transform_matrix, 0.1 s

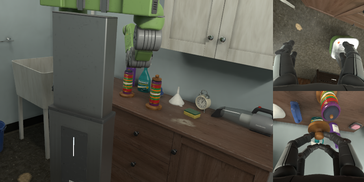R 706 97 295, 57 -3 -82, 4 100 0, 19, tips 18 -15 146, 18 20 146, -18 6 142, -18 -5 143. L 364 479 58, 0 0 -100, 0 -100 0, 126, tips 18 74 147, 18 -74 147, -18 -74 147, -18 74 147. Base. Camera -987 -583 646, 89 34 -31, 39 -92 9
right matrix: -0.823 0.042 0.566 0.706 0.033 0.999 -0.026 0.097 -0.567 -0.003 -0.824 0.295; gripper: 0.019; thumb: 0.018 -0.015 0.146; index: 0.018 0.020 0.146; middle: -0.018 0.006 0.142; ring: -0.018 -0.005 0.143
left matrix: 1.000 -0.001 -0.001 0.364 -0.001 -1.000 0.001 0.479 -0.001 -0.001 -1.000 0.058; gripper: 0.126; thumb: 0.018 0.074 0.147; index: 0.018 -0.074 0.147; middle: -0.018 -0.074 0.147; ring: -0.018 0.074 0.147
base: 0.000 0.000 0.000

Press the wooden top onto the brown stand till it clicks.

right matrix: -0.821 0.009 0.571 0.710 0.011 1.000 -0.001 0.137 -0.571 0.005 -0.821 0.293; gripper: 0.004; thumb: 0.018 0.002 0.139; index: 0.018 -0.007 0.135; middle: -0.018 -0.008 0.135; ring: -0.018 0.009 0.135
left matrix: 1.000 -0.001 -0.001 0.364 -0.001 -1.000 0.001 0.478 -0.001 -0.001 -1.000 0.059
